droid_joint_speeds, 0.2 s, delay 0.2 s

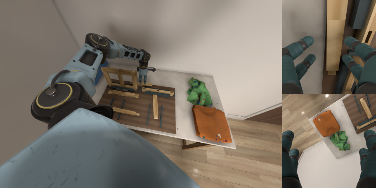R joints 163 17 -137 68 -25 109 122, 412 -157 616, 0 0 -100, 0 100 0, 112, tips 19 -66 131, 19 66 131, -19 66 131, -19 -66 131. L joints 88 49 -121 67 103 -60 49, 529 386 68, -2 -1 -100, -82 -57 2, 50, tips 19 33 131, 19 -33 131, -19 -33 131, -19 33 131. Torso joints 773. Base. Head 41 56. Camera 108 47 660, 42 36 -83, 65 -76 0

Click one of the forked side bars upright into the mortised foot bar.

[0.00, 0.00, 0.00, 0.00, 0.00, 0.00, 0.00, 0.00, 0.000, 0.000, 0.000, 0.000, 0.000, 0.000, 0.000, 0.000, 0.000, 0.000, 0.000, 0.000, -0.15, -0.07, 0.03, -0.13, 0.01, 0.09, -0.04, 0.55, 0.000, 0.000, 0.000, 0.000, 0.000, 0.000, 0.000, 0.000, 0.000, 0.000, 0.000, 0.000, 0.000, 0.000, 0.000, 0.00, 0.00, 0.00]
